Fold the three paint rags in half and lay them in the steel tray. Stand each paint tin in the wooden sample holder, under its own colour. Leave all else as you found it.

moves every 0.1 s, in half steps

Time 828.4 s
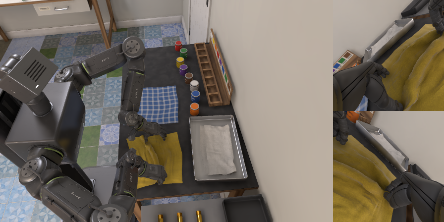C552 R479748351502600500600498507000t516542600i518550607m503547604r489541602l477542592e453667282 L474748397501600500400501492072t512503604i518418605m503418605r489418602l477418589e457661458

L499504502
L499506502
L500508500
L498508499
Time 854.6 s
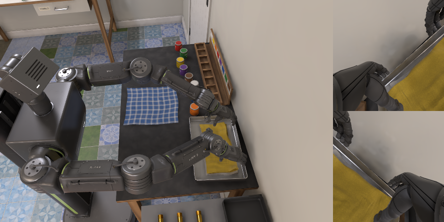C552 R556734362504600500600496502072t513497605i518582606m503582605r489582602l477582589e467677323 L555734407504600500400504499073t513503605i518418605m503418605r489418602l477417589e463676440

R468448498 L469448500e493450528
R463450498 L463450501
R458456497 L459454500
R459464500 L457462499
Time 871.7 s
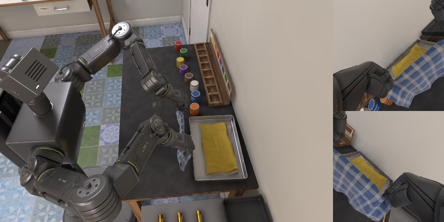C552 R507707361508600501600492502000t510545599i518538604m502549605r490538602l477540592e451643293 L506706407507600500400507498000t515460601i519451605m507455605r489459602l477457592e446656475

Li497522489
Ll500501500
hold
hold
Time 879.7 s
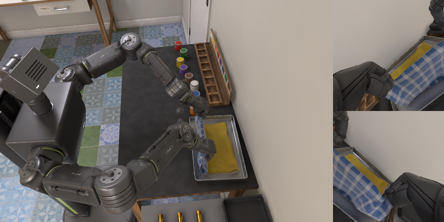C552 R528717361504600500600496502000t511545599i518538604m504550606r490538602l477540592e459652303 L527717407504600500400504498000t515460601i519451605m507455605r489459602l477458592e454663466

hold
hold
hold
R497500500
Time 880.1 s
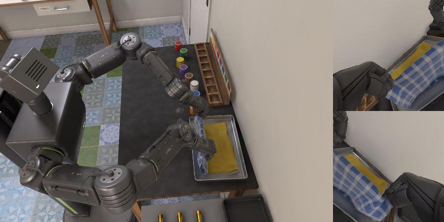C552 R528717362504600500600496502000t511545599i518538604m504550606r490538602l477540592e459652303 L527718408504600500400504498000t515460601i519451605m507455605r489459602l477458592e454663466

hold
hold
R500502500 L500502500
R503508500 L503508500
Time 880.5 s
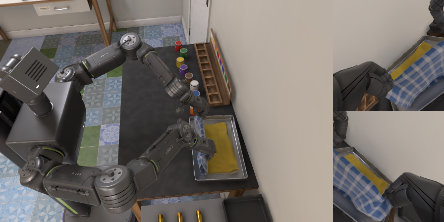C552 R528717362504600500600496502000t511545599i518538604m504550606r490538602l477540592e459652303 L527718408504600500400504498000t515460601i519451605m507455605r489459602l477458592e454663466

R507516498 L507514501e507502488
R511522499 L513520500e510508485
R520526498 L520524501
R526526500 L526528500
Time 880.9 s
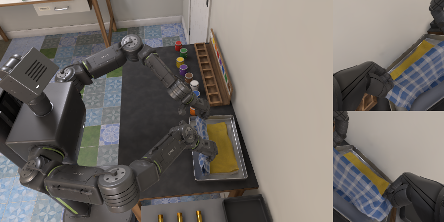C552 R531721362504600500600496502000t511545599i518538604m504550606r490538602l477540592e460654304 L530721408504600500400504498000t515460601i519451605m507455605r489459602l477458592e455664464

R530528501 L530530501
R531528500 L530530501
R531528500 L532528502
R531526500 L533526501
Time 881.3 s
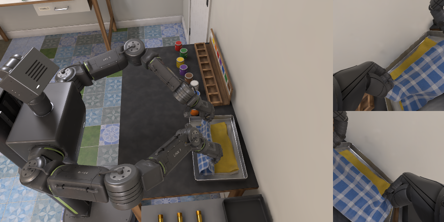C552 R536726362504600500600496502000t511545599i518538604m504550606r490538602l477540592e462659307 L535726408504600500400504498000t515460601i519451605m507455605r489459602l477458592e457668461

R531526500 L533526501
R531526500 L533526501
R531528500 L531528500
R533528501 L531528500
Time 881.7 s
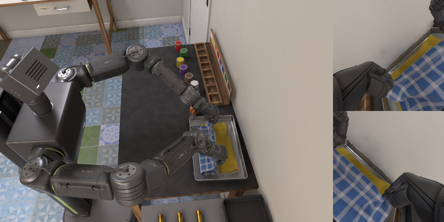C552 R542731362504600500600496502000t511545599i518538604m504550606r490538602l477540592e464663310 L541731408504600500400504498000t515460601i519451605m507455605r489459602l477458592e459671457

R531528500e512532533 L531528500
R531528500e511532534 L532528502
R531528500 L532528502
R531528500 L530528501
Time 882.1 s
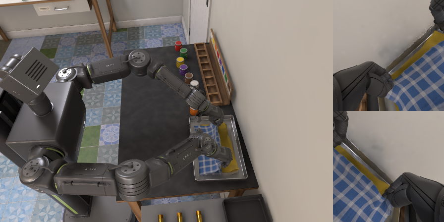C552 R547735362504600500600496502000t511545599i518538604m504550606r490538602l477540592e466668315 L547736408504600500400504498000t515460601i519451605m507455605r489459602l477458592e461676452

R531526500e506552528 L531526500
R528526500e508554532 L528524500
R524524499 L526522500
R520520498i496479487 L520518501
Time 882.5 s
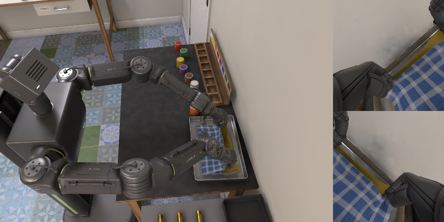C552 R553740362504600500600496502000t511545599i518538604m504550606r490538602l477540592e467675320 L552740408504600500400504498000t515460601i519451605m507455605r489459602l477458592e462680446

R516512500 L514514501
R510508500 L510508500
R504504501
R500502500
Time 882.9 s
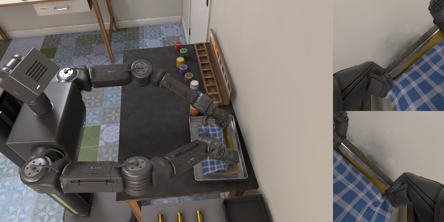C552 R555741362504600500600496502000t511545599i518538604m504550606r490538602l477540592e467679323 L554742408504600500400504498000t515460601i519451605m507455605r489459602l477458592e463682443

hold
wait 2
Rt506520487i497484491m500490495r499504501l499503501 Lt502476485i498518492m497510494r500497501l499497501
Rt503496502i500504501m499507500r498518503l497514503 Lt499500500i499499500m497495500r499487503l497485503
Rt502464507i501532504m500524501r499533502l498533500 Lt498531505i500477502m498474502r499470502l498470501
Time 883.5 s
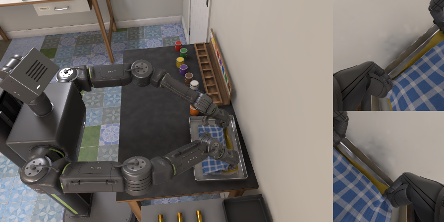C552 R555742362504600500600496502000t510545599i518538604m503551606r489544604l475545594e467679323 L554742408504600500400504498000t514460601i515449605m505455605r489455603l475453593e463682443

Rt501456506i501540502m500528500r499535500l501535497 Lt498543504i501470500m499465501r499464499l500469498
Rt502453502i500536500r501523498l502524496 Lt498543501i501472499m499470499r501473497l502479496
Rt501476498i498520497m500513498r502511498l502510497 Lt499522498i500486498l502490497
Rt501491498r501507498l502507497 Lt500507499i501496499r501495499l502493497
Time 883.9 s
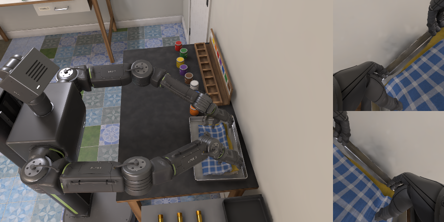C552 R555742362504600500600496502068t512498605i518579606m503579606r489577603l475578591e467679323 L554742408504600500400504498071t513503605i517419606m504420606r489420602l475422591e463682443

Ri499503499
hold
L498498499
R498498499
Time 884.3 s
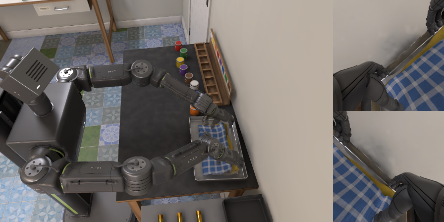C552 R555742362504600500600496502072t513497604i517582605m503582605r489582602l477582589e467679323 L554742408504600500400504498072t513503605i518418605m504418605r489418602l477418589e463682443

L500500500
R500498500 L500498500
hold
R500496500 L500494500
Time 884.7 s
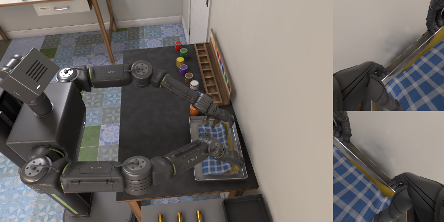C552 R555742362504600500600496502072t513497604i517582605m503582605r489582602l477582589e467679323 L555742408504600500400504498072t513503605i518418605m504418605r489418602l477418589e463683442

R500494500
R498490499 L499492502
R497488500 L497488500
R496484499 L497484500
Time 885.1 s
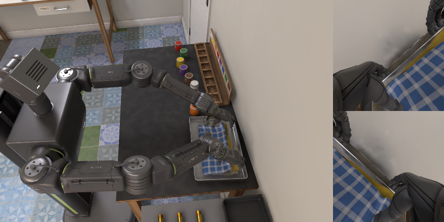C552 R556741362504600500600496502072t513497604i517582605m503582605r489582602l477582589e467679324 L555741408504600500400504498072t513503605i518418605m504418605r489418602l477418589e463683442

R494480501 L494480501
R491474498 L492474501
R488468498 L487468500e502476507
R483460499 L483460499
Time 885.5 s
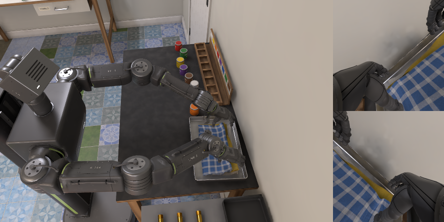C552 R555737362504600500600496502072t513497604i517582605m503582605r489582602l477582589e467677322 L554737408504600500400504498072t513503605i518418605m504418605r489418602l477418589e463680443

R480454499 L480454499
R472452500 L472452500
R466448498 L464448499
R457448499 L459448500
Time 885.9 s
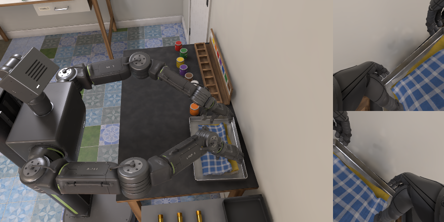C552 R552730362504600500600496502072t513497604i517582605m503582605r489582602l477582589e466671317 L551730408504600500400504498072t513503605i518418605m504418605r489418602l477418589e462674448

R453452498 L454452499
R454458499 L454458499
R460468498e491468477 L460468498
R472480500 L472480500
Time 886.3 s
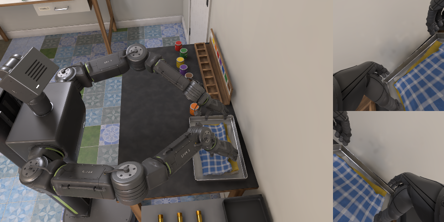C552 R545723362505600500600495502072t513497604i517582605m503582605r489582602l477582589e464664311 L544723408505600500400505497072t513503605i518418605m504418605r489418602l477418589e460669455

R483490499 L483490499
hold
L494498501
hold
hold
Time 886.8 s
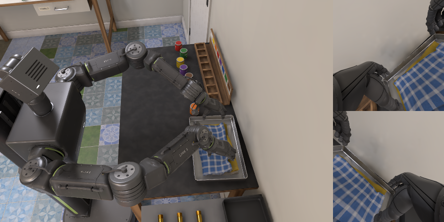C552 R543722362504600500600496502072t513497604i517582605m503582605r489582602l477582589e464662310 L542722408504600500400504498072t513503605i518418605m504418605r489418602l477418589e459668456

R490496490 L495498506t500498500i500503500m500503500r500503500l500502501
R485494477 L493498512t500496500m500501500r500504500
R476490457 L488498521500498500500t500482501i499510501m500505500r500503500l500502501
R467488439 L483498527t500498500i500501500m500502500
